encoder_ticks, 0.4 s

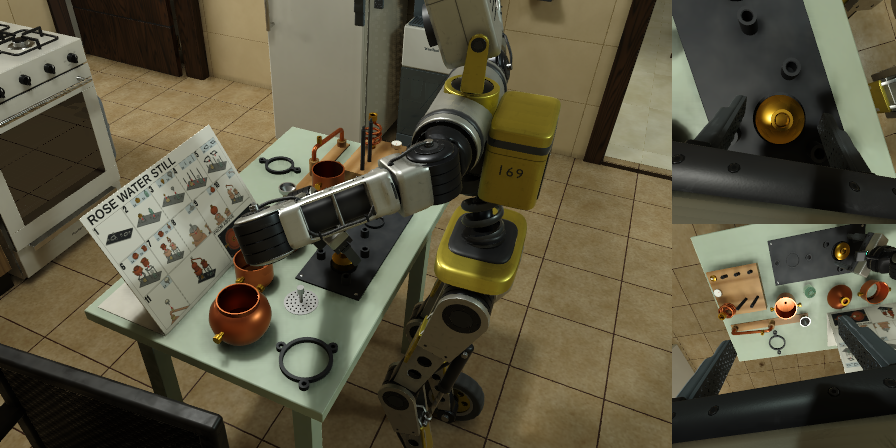R joints 160 35 -114 96 -34 106 -123, 304 -155 536, 0 0 -100, 0 100 0, 110. L joints 77 44 -114 119 -89 46 -57, 265 75 54, -27 -42 -87, -84 55 0, 78. Torso joints 462. Base. Camera -114 1033 945, 30 -72 -62, -92 -39 0
3866,2446,754,3141,1666,3250,647,110,2926,2554,747,3400,1039,2575,1402,78,462,0,0,2048

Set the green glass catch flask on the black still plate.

3866,2446,754,3141,1666,3250,647,110,2998,2460,820,3361,1115,2658,1453,78,462,0,0,2048
